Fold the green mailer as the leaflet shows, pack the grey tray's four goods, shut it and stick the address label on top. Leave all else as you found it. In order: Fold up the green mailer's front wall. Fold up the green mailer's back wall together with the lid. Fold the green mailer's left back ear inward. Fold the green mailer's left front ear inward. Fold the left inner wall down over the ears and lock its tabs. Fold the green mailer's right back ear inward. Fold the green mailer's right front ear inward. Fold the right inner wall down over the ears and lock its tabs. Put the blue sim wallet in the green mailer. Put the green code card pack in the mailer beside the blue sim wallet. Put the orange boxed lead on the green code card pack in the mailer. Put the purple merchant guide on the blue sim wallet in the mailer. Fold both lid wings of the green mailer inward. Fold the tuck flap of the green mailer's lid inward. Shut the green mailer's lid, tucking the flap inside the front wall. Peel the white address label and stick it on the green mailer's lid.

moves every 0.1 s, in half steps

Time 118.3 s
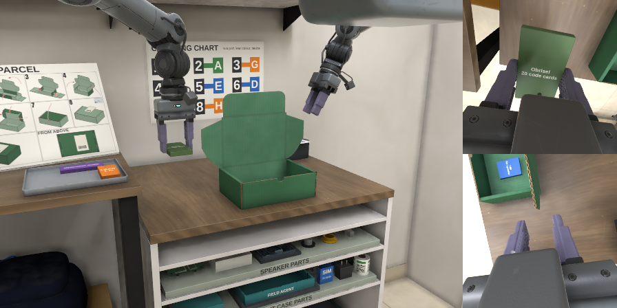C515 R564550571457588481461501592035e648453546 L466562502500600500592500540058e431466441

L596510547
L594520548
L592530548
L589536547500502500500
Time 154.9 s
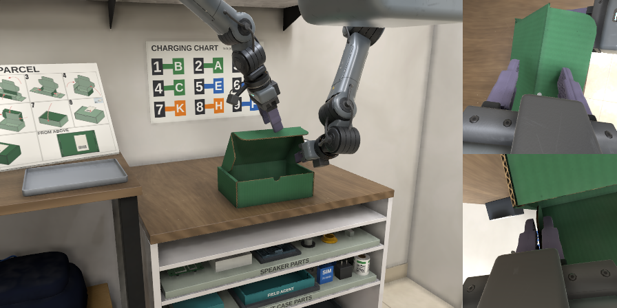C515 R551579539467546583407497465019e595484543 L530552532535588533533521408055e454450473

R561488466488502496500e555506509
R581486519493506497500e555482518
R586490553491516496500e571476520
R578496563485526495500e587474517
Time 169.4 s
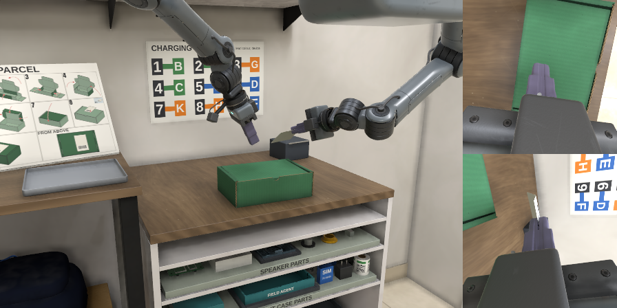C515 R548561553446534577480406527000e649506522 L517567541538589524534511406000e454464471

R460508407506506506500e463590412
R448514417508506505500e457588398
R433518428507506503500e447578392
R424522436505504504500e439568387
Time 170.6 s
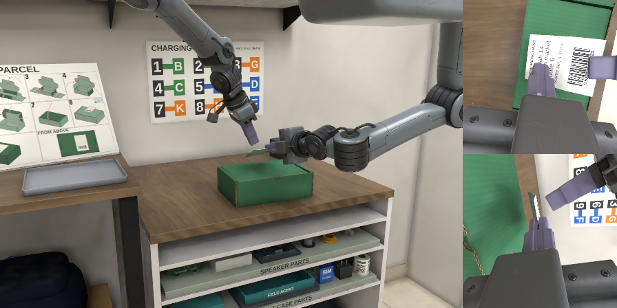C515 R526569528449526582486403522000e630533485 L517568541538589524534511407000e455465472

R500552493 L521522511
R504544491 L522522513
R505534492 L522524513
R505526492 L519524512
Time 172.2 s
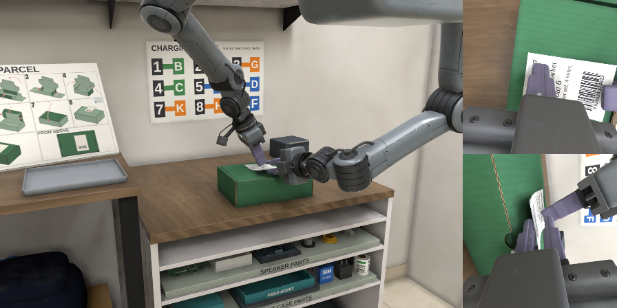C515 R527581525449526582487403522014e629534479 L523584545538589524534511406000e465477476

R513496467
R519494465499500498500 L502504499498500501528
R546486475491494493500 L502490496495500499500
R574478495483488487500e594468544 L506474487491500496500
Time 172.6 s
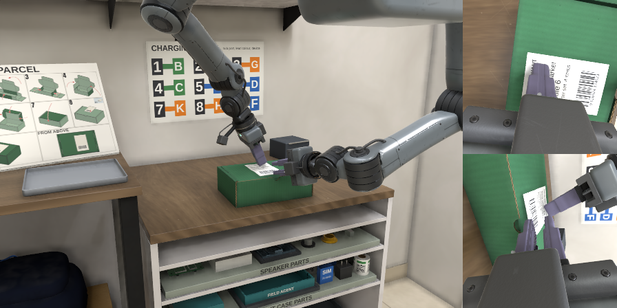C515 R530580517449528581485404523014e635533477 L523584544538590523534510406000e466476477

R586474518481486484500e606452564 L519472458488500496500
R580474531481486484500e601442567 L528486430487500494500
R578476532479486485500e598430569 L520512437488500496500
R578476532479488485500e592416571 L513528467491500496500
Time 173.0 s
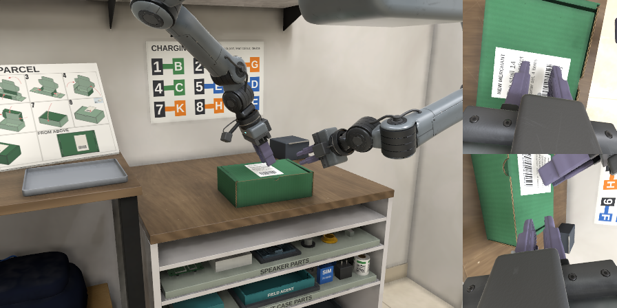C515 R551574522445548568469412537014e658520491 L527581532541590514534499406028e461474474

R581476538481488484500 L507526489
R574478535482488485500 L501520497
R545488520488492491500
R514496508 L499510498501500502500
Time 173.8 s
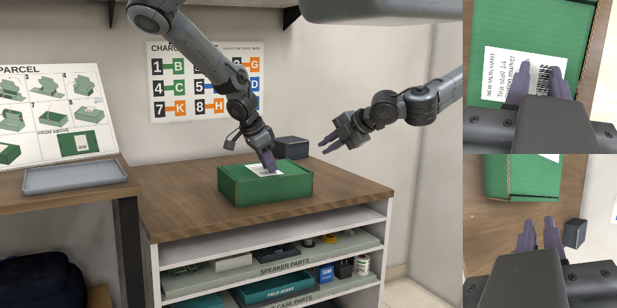C515 R565569529446562557458421545014e674500504 L528585531538589523534510406028e459477472

R502500499
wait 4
R502500499
hold
hold
hold
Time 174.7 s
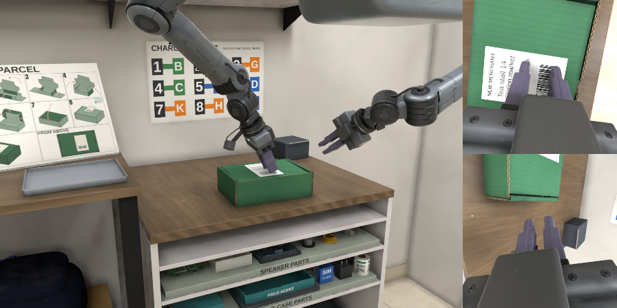C515 R566569529446562557458421545014e674500504 L528585531538589523534510406028e459477472

R502500499500500500540 L487472487501500502540
R502500499500500500540 L472434473504500502540e448448475
R497500499500500500540 L451422462508500502540e434440460
R498500501500500500540 L436436448507500503540e427446441
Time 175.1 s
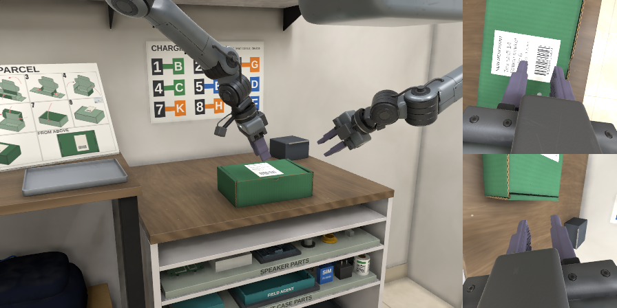C515 R566569529446562557458421545030e674500504 L522574526537589526534513407033e450469467

R499500498500500500540 L433444440505500501540e430454430
R500500500500500500540 L433444440508500502540e435456423
R500500500500500500536 L431444439508500502532e439454415
L436448445505500501500
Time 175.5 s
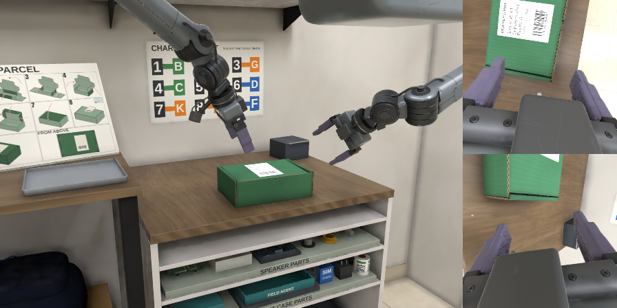C515 R566569528445562557458421545094e674500504 L505559511535588532534520408094e434458449

L463470466503502501500
L489492490
L501500502500500500500
hold
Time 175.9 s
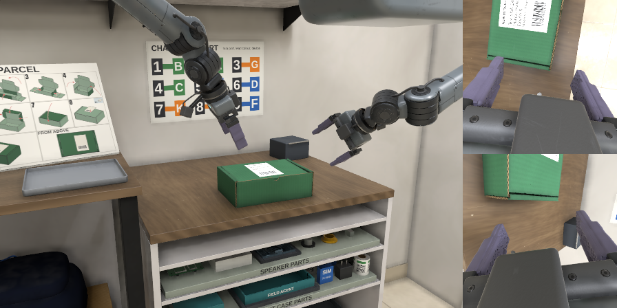C515 R566569529446562557458421545094e674500504 L502557508535588532533521408094e431455442

hold
L500500500
hold
hold
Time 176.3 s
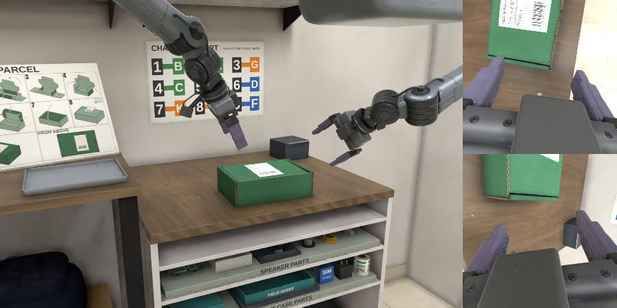C515 R566569528446562557458421545094e674500504 L502557508535588532533521408094e431455442

hold
hold
hold
hold
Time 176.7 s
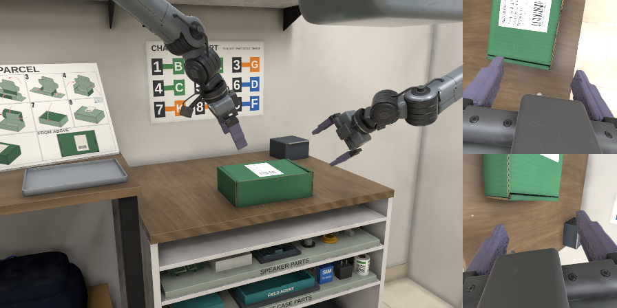C515 R566569528446562557458421545094e674500504 L502557508535588532533521408094e431455442

done
